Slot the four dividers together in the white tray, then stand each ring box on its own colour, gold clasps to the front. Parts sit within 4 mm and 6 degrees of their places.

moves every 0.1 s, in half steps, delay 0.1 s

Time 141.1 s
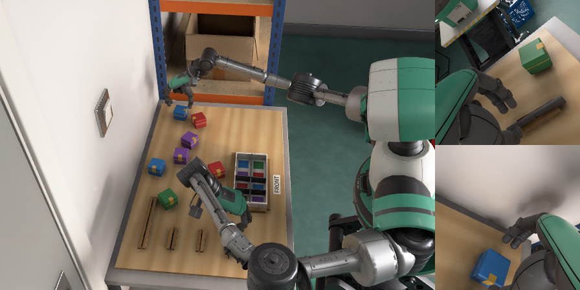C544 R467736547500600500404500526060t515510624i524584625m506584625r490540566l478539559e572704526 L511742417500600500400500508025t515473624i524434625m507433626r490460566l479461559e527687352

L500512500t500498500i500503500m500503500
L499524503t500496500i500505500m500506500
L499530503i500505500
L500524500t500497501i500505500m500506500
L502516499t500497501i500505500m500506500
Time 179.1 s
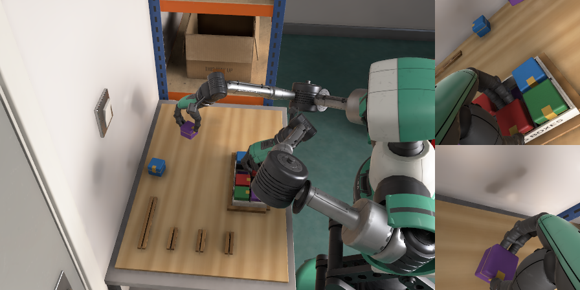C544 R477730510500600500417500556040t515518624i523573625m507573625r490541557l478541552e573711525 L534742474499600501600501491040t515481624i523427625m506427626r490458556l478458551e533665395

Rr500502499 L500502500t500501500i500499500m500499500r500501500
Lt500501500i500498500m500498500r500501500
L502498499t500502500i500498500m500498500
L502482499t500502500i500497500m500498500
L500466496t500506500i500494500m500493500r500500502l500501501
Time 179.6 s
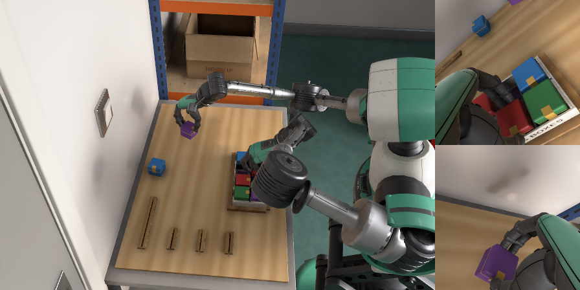C544 R477730510500600500417500556040t515518624i523573625m507573625r490543556l478542551e573711525 L534742474499600501600501491044t515484624i523425626m506424626r490458556l478458551e533665395

L491466485500504500500t500507500i500491500m500491500r500500504l500501503
R505498497 L478472464500508500500i500493500r500501503l501502504
R513494487500496500500 L458476432499516498500m500497499r500501506l501501505e485480411
R529490475500490500500 L442476404499522498500r500501505l500501503e486478370
R553488453500482500500 L432478389500524500500l500500502e493488347
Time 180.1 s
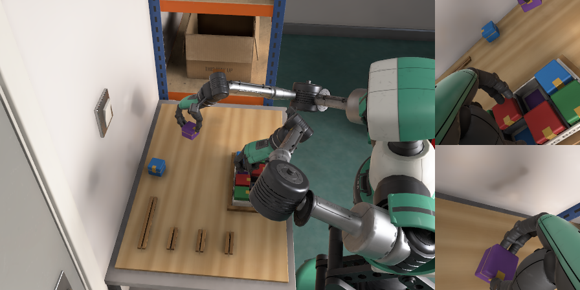C544 R479729509500600500416500554040t515518624i523573625m507573625r490543556l478542551e574711525 L528735464500600500599500483060t515491624i524416626m506416625r490459562l479461556e531661384

R577488434500474500500 L432482385500526500500r500500502l500500502e507500343
R590488424500470500500 L430484386500526500500r500500502
R596492423499468498500 L430488386497526499500
R596498420499468498500 L431494387497526499500l501500502
R595502421499468498500 L435498397500524500500e552530382
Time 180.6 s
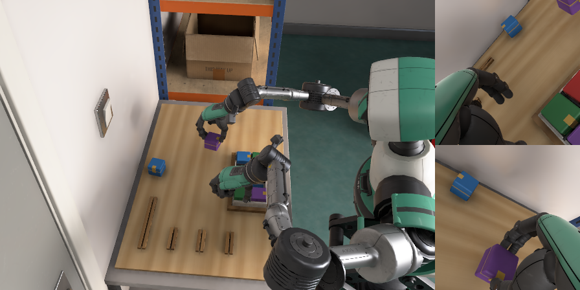C544 R500727492499600500405499532040t515518624i523573625m507573625r490543556l478542551e583715531 L510731434500600500592500461061t515491624i524416626m506416625r490460566l478461558e534662344

R593506422499470498500 L452502422500518500500
R585510429499472498500 L471500452498510501500
R564514447499478498500 L487500480498504501500
R540514469499486498500
R518508484
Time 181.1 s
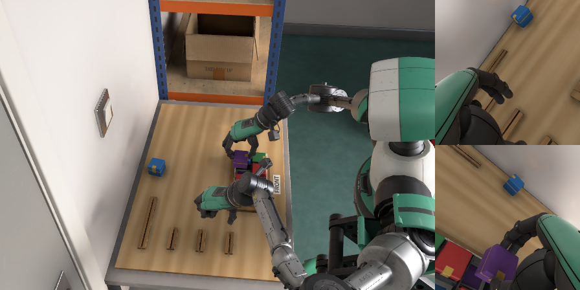C544 R521730475499600500400499510040t515518624i523573625m507573625r490543556l478542551e591720534 L501731420500600500587500451061t515491624i524416626m506416625r490460566l479461560e543668325

R506502494499498498500
L500500500
hold
hold
R500500500
R500504500502500499500
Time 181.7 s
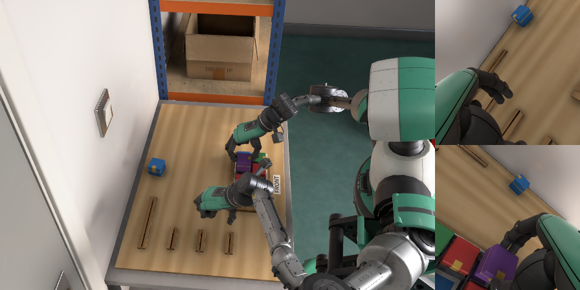C544 R522730474500600500400500508040t515518624i523573625m507573625r490543556l478542551e592720534 L501731420500600500587500451061t515491624i524416626m506416625r490460566l479461560e543668325

R500510500503500498500
R500516500
R500520500
R500524500
R500524500
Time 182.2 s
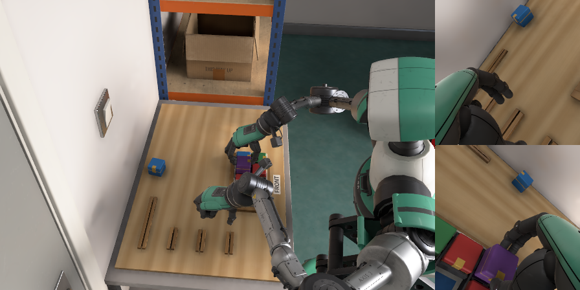C544 R522734474501600501400501508040t515518624i523573625m507573625r490543556l478542551e592721534 L501731420500600500587500451061t515491624i524416626m506416625r490460566l479461560e543668325

R500522500501500502500
R502518499
R502514499
hold
hold
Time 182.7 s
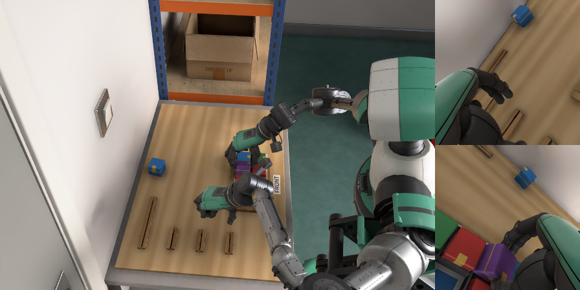C544 R522738474500600502400500508040t514519624i523573625m507573625r490543556l478542551e594722534 L501731420500600500587500451061t515491624i524416626m506416625r490460566l479461560e543668325

hold
R501504497t501506499i500497500m500497499
Rt500499500i500499500m500499500
R501504497i500501500m500501500
Rt500498500i500502500m500502500e498494504
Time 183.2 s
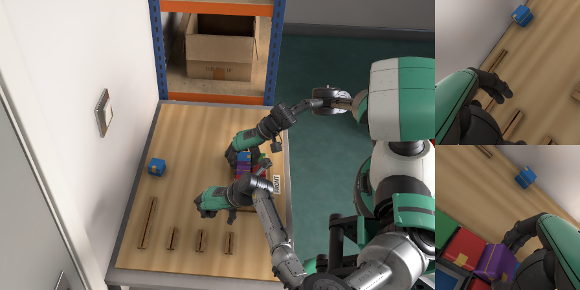C544 R522738474500600502400500508041t513517624i523573625m507574625r490543556l478542551e595722534 L501731420500600500587500451061t515491624i524416626m506416625r490460566l479461560e543668325

R502496499t501498500i500503500m500503500
R497488499t501497500i500503500m500503500
R482482502500502500500t501492500i500508500m500508500r500499504l500499503
R458484504500504500500i500508500m500508500
R417486506500506500500t501496500r500498507l501498506
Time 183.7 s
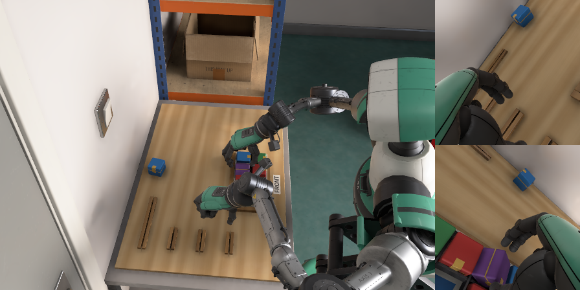C544 R519736474501600502400500509054t514511624i523580625m507581626r490542558l478541552e592721534 L501731420500600500587500451061t515491624i524416626m506416625r490460566l479461560e543668325

R381488509500510500500t501500500r500500504
R355494512498512501500t502509501r500501503l500500503
R347506511498512501500t503509501r500500502l500500502
R347502511499512503500l500500502
R354500510500512504500t500501500e424460429
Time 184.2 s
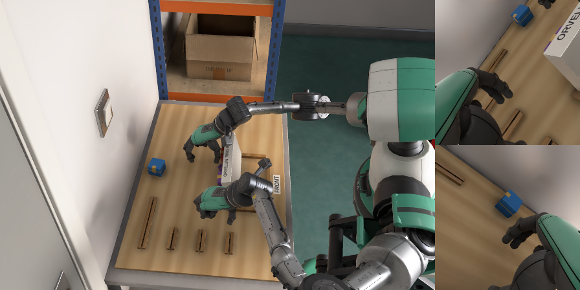C544 R487734476502600501402502518059t515510625i523584625m507585626r490542564l478540558e575719522 L501732420500600500587500451061t515491624i524416626m506416625r490460566l479461560e543668325

R363504509500512504500r500499501e431452425
R371508511500510504500t499499500r500499501
R398508509500508504500
R430510505500506504500t500499500r500500501
R464506503r500500501
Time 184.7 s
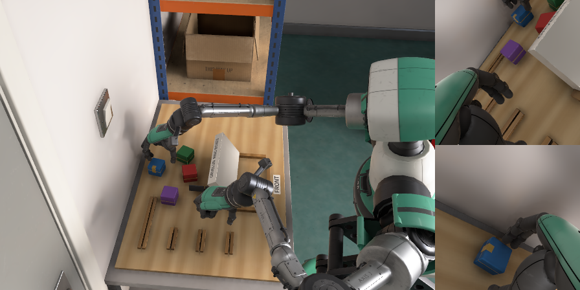C544 R456735478502600500403502526059t515510625i523584625m507585626r490540565l478539559e558707502 L501731420500600500587500451061t515491624i524416626m506416625r490460566l479461560e543668325

R487500501499502503500
R498498501
hold
hold
hold
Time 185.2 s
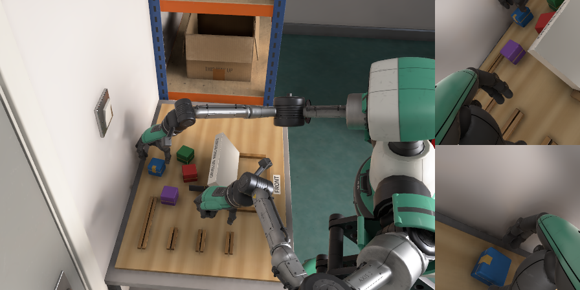C544 R452736478500600500404500527060t515509625i523584625m507585626r490540566l478539559e556704498 L501731420500600500587500451061t515491624i524416626m506416625r490460566l479461560e543668325

R500500500
hold
R500500500
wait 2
R500478500 L500486500t501499500
R504456502 L500470500t501494500i500502500m500502500r500500499l500500499
R513438513500498500500 L502450499t500498500r500500501l500501500
R527436533500494500500 L504438502t500497500r500501500
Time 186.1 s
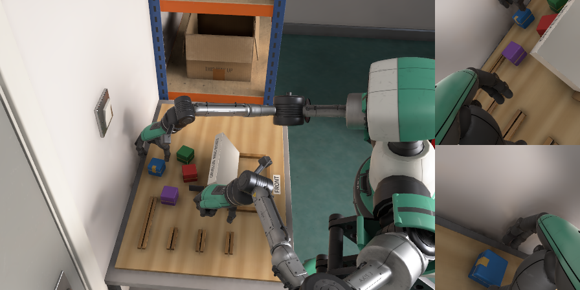C544 R452732478500600500404500527060t515509625i523584625m507585626r490540566l478539559e555703498 L501729420500600500587500451059t515490624i523416626m506416625r490460566l479461559e544667325

R553454568500490500500 L502434515500496500500t500501500r500500501e500470516
R578480597500486500500 L501440537500490500500e489462535
R594494616500484500500 L503458571500482500500l500499500e470454574
R599494620499482498500 L502478599500472500500e459450609
R600494622499482498500e597516600 L503492616500468500500e459456636
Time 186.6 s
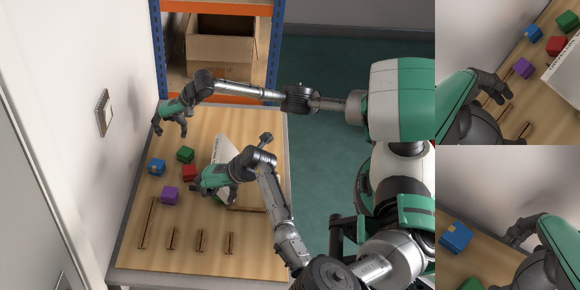C544 R467723497499600500402499518060t515509625i523584625m507585626r490540566l478539559e566707518 L501714427500600500590500457056t515488624i523417626m506418625r490460566l479461560e542659332

R599496620499482498500e602506590 L503498620500466500500e467468645
R597494616499482498500 L505502619500466500500e478478647
R592492608499484498500 L506506609501468502500
R570494584500488500500 L505514584501476502500
R544498553500492500500 L502520553501486502500
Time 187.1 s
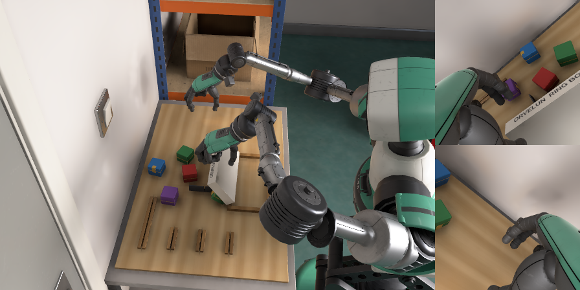C544 R492721526500600500400500503060t515509625i523584625m507585626r490540566l478539559e591709539 L502714457501600500599499485056t515489624i523417626m506418625r490460567l478461560e534652368

R518498522 L499514522500494500500
R505498504
R502498499
L502498499501500502500
hold
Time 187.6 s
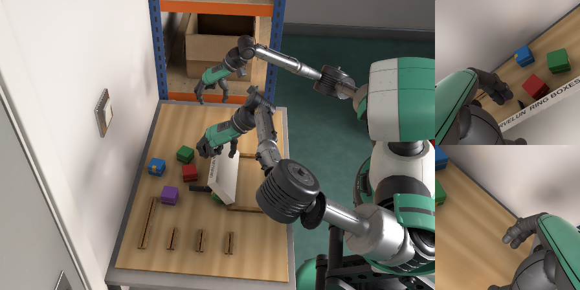C544 R497721533500600500400500499060t515509625i523584625m507585626r490540566l478539559e598708542 L502717464501600500600499492056t515489624i523417626m506418625r490460567l478461560e534653377

L500500500
hold
hold
L499500498
L499500498
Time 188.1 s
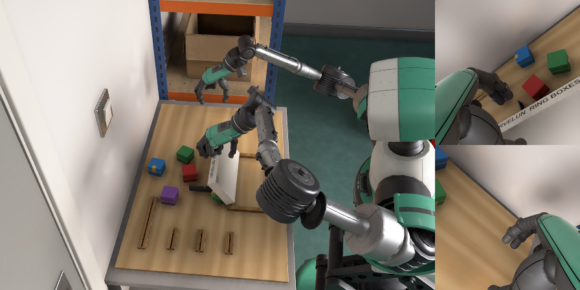C544 R498721533500600500400500499060t515509625i523584625m507585626r490540566l478539559e598708542 L502717464500600500600500492056t515489624i523417626m506418625r490460567l478461560e534653377

hold
hold
L500516500
L500534500
L500546500e495512508
L500546500
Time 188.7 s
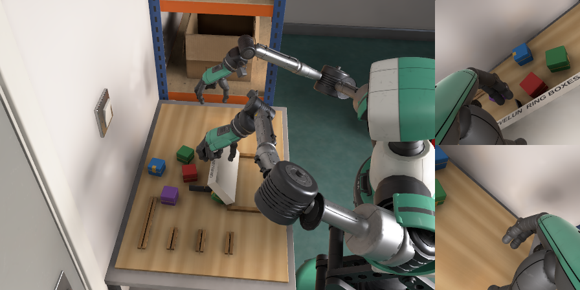C544 R498721533500600500400500499060t515509625i523584625m507585626r490540566l478539559e598708543 L502721464500600500600500492056t515489624i523417626m506418625r490460567l478461560e533655377

L502538499
L502528499
L502514499
hold
hold
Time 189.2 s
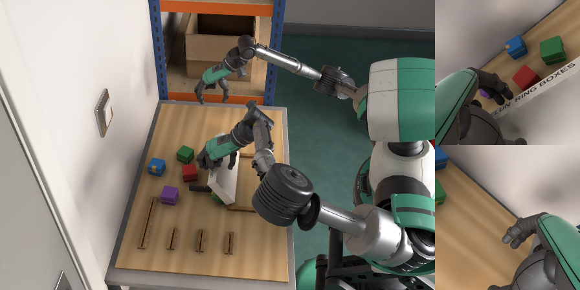C544 R498721533500600500400500499060t515509625i523584625m507585626r490540566l478539559e598708543 L502729464500600500600500492056t515489624i523417626m506418625r490460567l478461560e532658378

hold
hold
hold
L501498502
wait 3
L503500498t500494500i500505500m500505500
L506498499t500490500i500511500m500510500
L506498499t500496500i500502500m500502500r500500499
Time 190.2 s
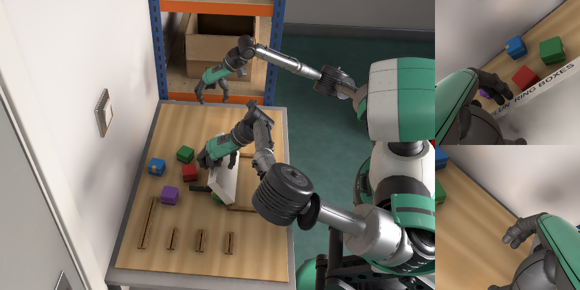C544 R498721533500600500400500499060t515509625i523584625m507585626r490540566l478539559e598708543 L502729464500600500600500492054t515488624i523418626m506419625r490460567l478461560e532658378

L506498499i500501500m500501500
L506498499t500497500i500503500m500503500
L509494499t500497500m500503500
L514492501t500499500i500502500m500501500
L521490499t500499500i500501500m500501500
